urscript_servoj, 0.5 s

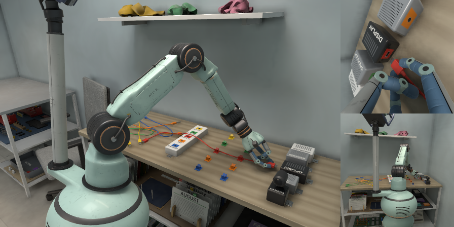R joints 24 42 97 -78 36 -49, 463 -398 32, 5 -71 -71, -4 71 -71, 24, tips 0 28 103, 15 4 147, -16 2 148. Torso joints 228. Base. Camera -478 -604 622, 73 57 -37, 60 -80 -3
servoj([0.4252, 0.7264, 1.6885, -1.3616, 0.6236, -0.8634])
rq_move(212)
set_thumb([0.000, 0.028, 0.103])
set_index([0.015, 0.004, 0.147])
set_middle([-0.016, 0.002, 0.148])
set_torso([0.228])
set_base([0.000, 0.000, 0.0000])

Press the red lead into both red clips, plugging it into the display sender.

servoj([0.4460, 0.7171, 1.6832, -1.3268, 0.5833, -0.9005])
rq_move(239)
set_thumb([0.000, 0.027, 0.103])
set_index([0.000, 0.002, 0.141])
set_middle([0.000, 0.002, 0.142])
